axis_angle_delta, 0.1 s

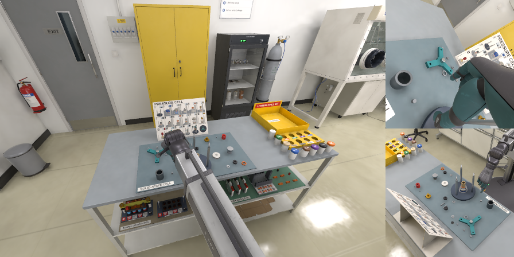R 627 332 167, 11 -15 -98, 78 63 0, 42, tips 15 7 122, 16 93 122, 7 36 87, -8 31 79, -18 32 71. Base. Camera 42 177 757, 82 4 -57, 5 -100 0

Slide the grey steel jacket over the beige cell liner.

position: -1.4 3.7 -3.2; rotation: 0.81 -0.06 0.58 0.5; gripper: 4.1; thumb: 0.0 0.0 0.0; index: -0.1 -0.2 0.1; middle: 0.0 0.0 0.0; ring: 0.0 0.0 -0.1; little: 0.0 0.0 0.0
